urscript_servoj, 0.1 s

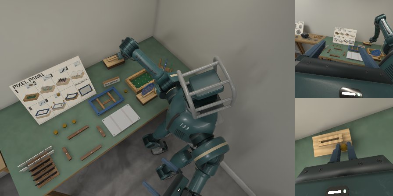R joints 137 33 110 108 -59 -21 83, 172 -727 81, 9 -60 -80, -99 -16 1, 21. L joints 44 28 24 130 -79 92 -7, 356 198 393, 42 -90 -7, -90 -41 -13, 110. Torso joints 363. Base. Camera 495 281 1157, -28 -45 -85, -91 41 8
servoj([2.3963, 0.5695, 1.9122, 1.8918, -1.0246, -0.3683, 1.4547]) # right
rq_move(207) # right
servoj([0.7708, 0.4928, 0.4211, 2.2698, -1.3726, 1.6134, -0.1252]) # left
rq_move(0) # left
set_torso([0.363])
set_base([0.000, 0.000, 0.0000])

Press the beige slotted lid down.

servoj([2.4002, 0.5743, 1.9112, 1.8905, -1.0279, -0.3671, 1.4570]) # right
rq_move(254) # right
set_base([0.000, 0.000, -0.0002])
